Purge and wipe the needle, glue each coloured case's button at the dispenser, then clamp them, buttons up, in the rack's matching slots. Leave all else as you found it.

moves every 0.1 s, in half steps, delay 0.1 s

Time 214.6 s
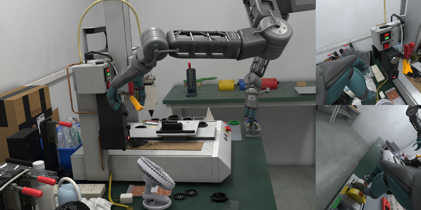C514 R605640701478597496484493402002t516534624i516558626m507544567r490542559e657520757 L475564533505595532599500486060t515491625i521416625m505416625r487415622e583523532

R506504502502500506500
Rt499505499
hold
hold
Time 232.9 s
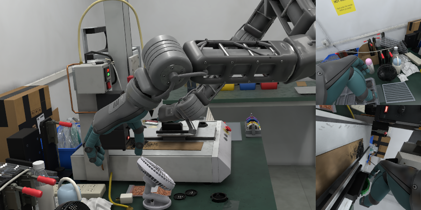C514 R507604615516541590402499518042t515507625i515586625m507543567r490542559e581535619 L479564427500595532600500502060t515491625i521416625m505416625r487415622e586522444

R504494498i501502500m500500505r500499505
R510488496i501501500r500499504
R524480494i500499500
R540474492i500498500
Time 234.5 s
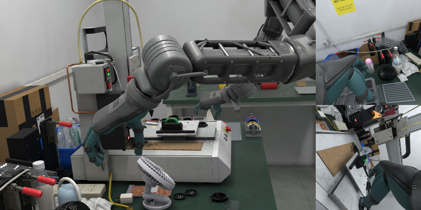C514 R546603618486579560405473513042t515507625i515586625m507543574r490540566e621535661 L479564427500595533600500502060t515491625i521416625m505416625r487415622e586523444

R586540529472494520500e567466547
R590548533472494520500
R596554535472494518500
R596554537472494518500
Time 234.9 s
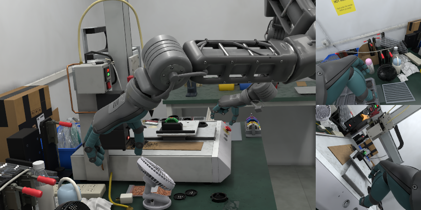C514 R563612624471586542409462516042t515507625i515586625m507543574r490540566e635529669 L479564427500595533600500502060t515491625i521416625m505416625r487415622e586522444

R584554535472494518500
R568556533472494518500
R536560530472494518500e504502498
R504560530472494518500e486514490
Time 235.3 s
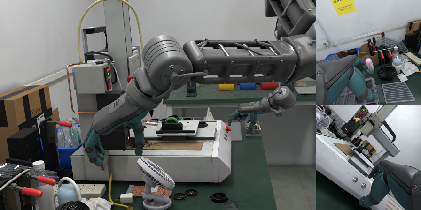C514 R579624630458588523414454520042t515507625i515586625m507543574r490540566e642526671 L479564427500595533600500502060t515491625i521416625m505416625r487415622e586523444

R482548524478496516500e480518486
R484534514484498510500
R492520506490498504500
hold
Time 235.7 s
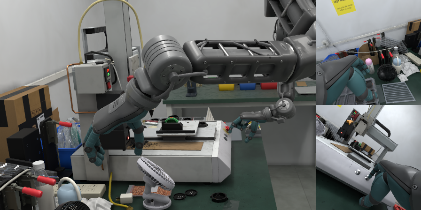C514 R577633633449585510418448524042t515507625i515586625m507543574r490540566e638529668 L479564427500595532600500502060t515491625i521416625m505416625r487415622e586523444

hold
hold
hold
hold
R496500500502500502500
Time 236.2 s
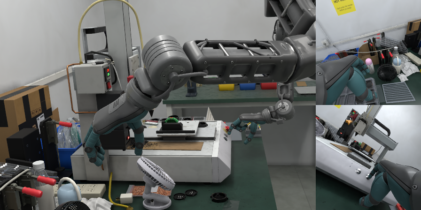C514 R577633634449586509418448524042t515507625i515586625m507543574r490540566e638529668 L479564427500595532600500502060t515491625i521416625m505416625r487415622e586523444

R492502500502502502500
R492504500
R492506500
R494506500
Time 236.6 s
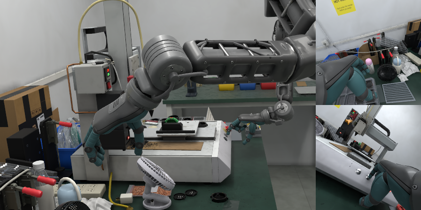C514 R575634634448585510418448525042t515507625i515586625m507543574r490540566e638530667 L479564427500595532600500502060t515491625i521416625m505416625r487415622e586523444

R492506500
R492508500
R492508500
R500500500
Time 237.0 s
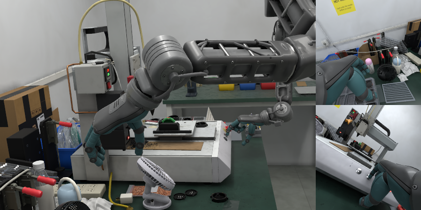C514 R575634634448585510419447525042t515507625i515586625m507543574r490540566e637530666 L479564427500595532600500502060t515491625i521416625m505416625r487415622e586523444

hold
hold
hold
hold
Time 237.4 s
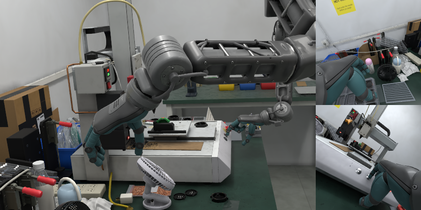C514 R575634634448585510419447525042t515507625i515586625m507543574r490540566e637530667 L479564427500595533600500502060t515491625i521416625m505416625r487415622e586523444

hold
R510492500
R520478498
R528456496
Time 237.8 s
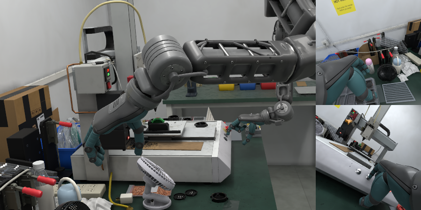C514 R576632634448585510419447525042t515507625i515585625m507543574r490540566e639529668 L479564427500595532600500502060t515491625i521416625m505416625r487415622e586523444

R526442496
R516458498
R506484500
R500498498
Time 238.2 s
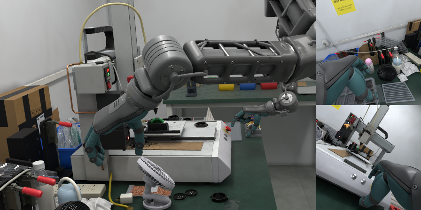C514 R580624633449585510418448525042t515507625i515585625m507543574r490540566e643524672 L479564427500595533600500502060t515491625i521416625m505416625r487415622e586523444

hold
R500500500
hold
hold
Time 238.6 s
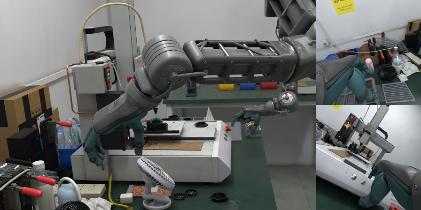C514 R580624633448585510418448525042t515507625i515585625m507543574r490540566e643524672 L479564427500595532600500502060t515491625i521416625m505416625r487415622e586523444

hold
hold
hold
hold
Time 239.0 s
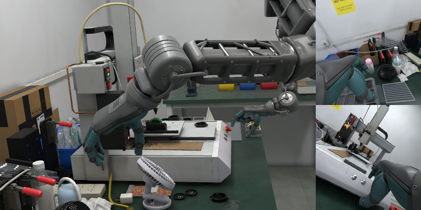C514 R580624633448585510418448525042t515507625i515585625m507543574r490540566e643524672 L479564427500595532600500502060t515491625i521416625m505416625r487415622e586523444

hold
hold
hold
hold
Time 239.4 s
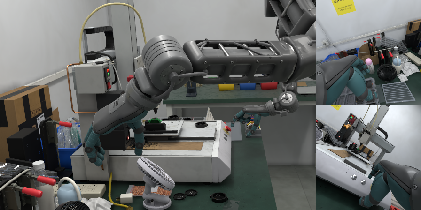C514 R580624633448585510418448525042t515507625i515585625m507543574r490540566e643524672 L479564427500595532600500502060t515491625i521416625m505416625r487415622e586523444

hold
hold
hold
hold
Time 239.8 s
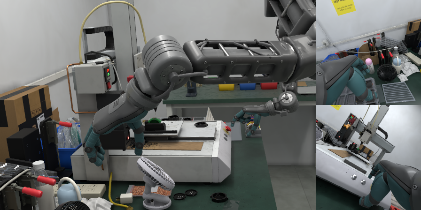C514 R580624633448585510418448525042t515507625i515585625m507543574r490540566e643524672 L479564427500595532600500502060t515491625i521416625m505416625r487415622e586523444

R496486498504490498500t500509500i500489500
R492470494508480498500t500510500i500488500
R488456494510470496500t500510500i500488500
R486450492512466494500t500509500i500489500
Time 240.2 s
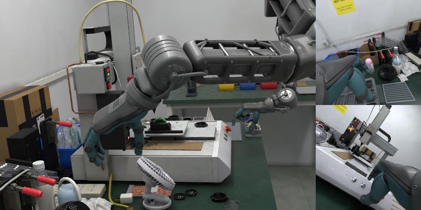C514 R579619632449586508415448512027t515516625i515574625m507543574r490540566e644519676 L479564427500595532600500502060t515491625i521416625m505416625r487415622e586523444

R482448490514464494500t500509500i500495500
R478448488512464496500t500509500i500495500e498448534
R472452488512464496500t500502499i500495499m500500499r500500499
R464454488512462494500t500504500i500497500m499500500r500499500
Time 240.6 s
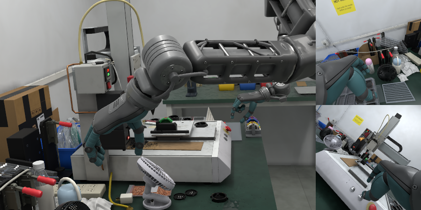C514 R574609630451587503413452486014t515526625i515567625m507543574r490540566e644508683 L479564427500595533600500502060t515491625i521416625m505416625r487415622e586522444

R454460486514462494500t500504499i500496499r500500499
R444466485514464494500t500503500i500501500r500500501
R432472483512464494500t500501500
R424476483512462494500
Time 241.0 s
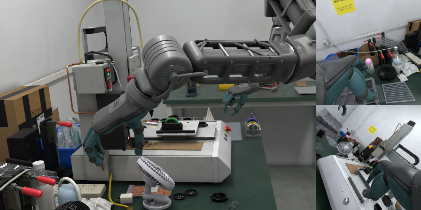C514 R563602626455589500418459459011t515528624i516565625m506543574r490540566e641503687 L479564427500595532600500502060t515491625i521416625m505416625r487415622e586523444

R418478483512462494500
R416480481512464494500e438494509
R418480479512464494500e424492507
R418478479514464494500
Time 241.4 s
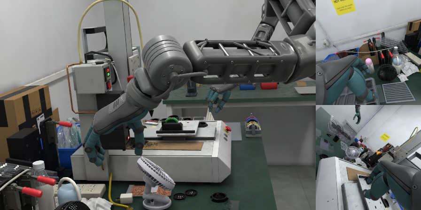C514 R546598623460591496431467436011t515528624i516566625m506543574r490540567e629501689 L479564427500595532600500502060t515491625i521416625m505416625r487415622e586523444

R418478481514464494500
R418480481514464494500
R418484485514464494500
R420488487514464494500
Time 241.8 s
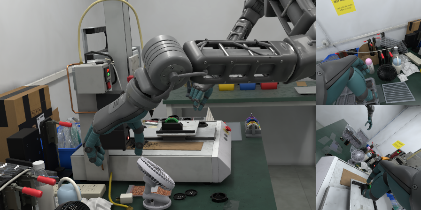C514 R529594619465593496449477417011t515528624i516566625m506543574r490540567e607495688 L479564427500595532600500502060t515491625i521416625m505416625r487415622e586523444

R422496489514464494500
R424502491512464492500e430508467
R424508495514464494500
R430514497514466494500
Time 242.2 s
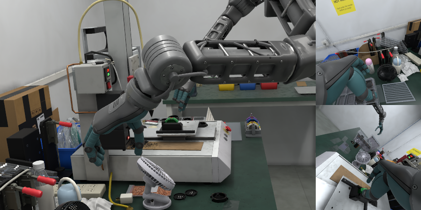C514 R514594617470595496471487405011t515528624i516566625m506543574r490540567e591495682 L479564427500595532600500502060t515491625i521416625m505416625r487415622e586523444

R444510497510472496500
R462508498506480496500
R484504500
hold
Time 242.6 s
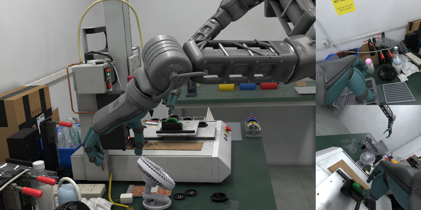C514 R505596617473596497486493401011t515528624i516566625m506543574r490540567e583498675 L479564427500595532600500502060t515491625i521416625m505416625r487415622e586523444

R500500500
hold
hold
hold
R496508502
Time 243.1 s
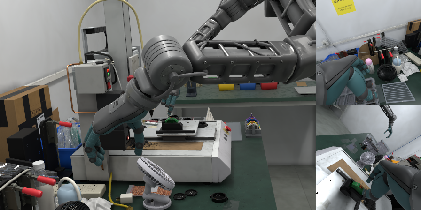C514 R505596617473596497485493401011t515528624i516566625m506543574r490540567e583498675 L479564427500595532600500502060t515491625i521416625m505416625r487415622e586523444

R492516502502502500500
R494526500
R496528500
R498524500
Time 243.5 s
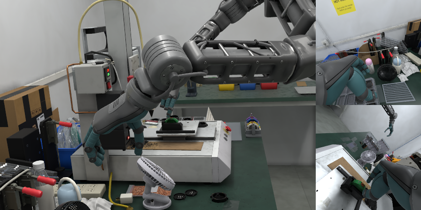C514 R504600617473596498484494401011t515528624i516566625m506543574r490540567e582501673 L479564427500595532600500502060t515491625i521416625m505416625r487415622e586523444

R498516500
hold
hold
hold
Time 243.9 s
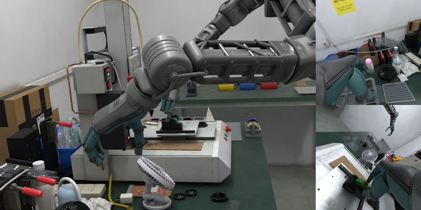C514 R504602617473596498484494401011t515528624i516566625m506543574r490540567e582503672 L479564427500595532600500502060t515491625i521416625m505416625r487415622e586523444

hold
Rt500505500i500497500
hold
Rt500505500i500496500
Rt500504500i500496500
Rt500504500i500496500
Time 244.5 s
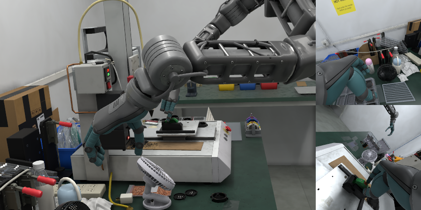C514 R504602617473596498484494401005t515533624i516563625m506543574r490540567e582503672 L479564427500595532600500502060t515491625i521416625m505416625r487415622e586523444

Rt500504500i500496500
Rt500499500i500496500
Rt500503499i500497499r500500499
R500498500t500506498i500495498m501500497r500500497
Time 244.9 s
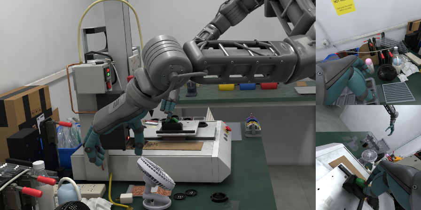C514 R504602617473596498484494401002t515534625i516560626m506543574r490540567e582503672 L479564427500595532600500502060t515491625i521416625m505416625r487415622e586523444

R500490500t500508498i500497499
R500478502t501508498i501495499m500500497r500500497
R500464502m500500497r500500497
R504460502t500506498i501494498m500500497r500500497
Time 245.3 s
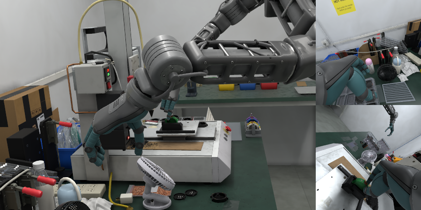C514 R504599617473596498484494401001t515536624i516560626m506543571r490540563e582500674 L479564427500595532600500502060t515491625i521416625m505416625r487415622e586523444

R514462508500498500500m500500497r500500497
R530470518500496500500
R556484535500494500500m500500498r500501498
R581496547500492500500
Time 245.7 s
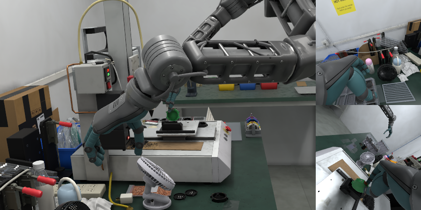C514 R508592620473596498486494401001t515536624i516560625m506544568r490540560e587494680 L479564427500595533600500502060t515491625i521416625m505416625r487415622e586523444

R593502555500492498500
R589502553500492498500
R568502543498492500500
R548502527498494500500
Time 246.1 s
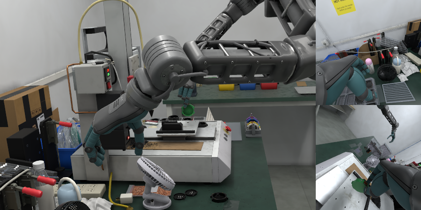C514 R526592630474596497491494401001t515536624i516560625m507544567r490541559e603492688 L479564427500595533600500502060t515491625i521416625m505416625r487415622e586523444

R524500514
hold
hold
hold
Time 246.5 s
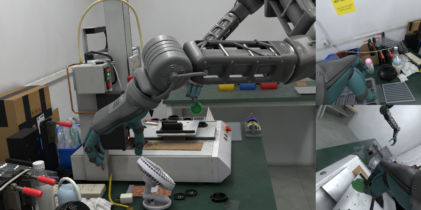C514 R531592633474596495493493400001t515536624i516560625m507544567r490541559e606492689 L479564427500595532600500502060t515491625i521416625m505416625r487415622e586523444

hold
hold
R498500498t502506499m500501499
hold
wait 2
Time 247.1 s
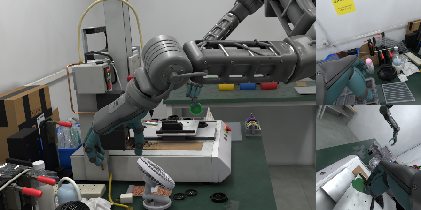C514 R530592633474596495493493400001t516536625i516559625m507545566r490541559e605492689 L479564427500595532600500502060t515491625i521416625m505416625r487415622e586523444

hold
B502494498
B505484495
B508471490
B512460487
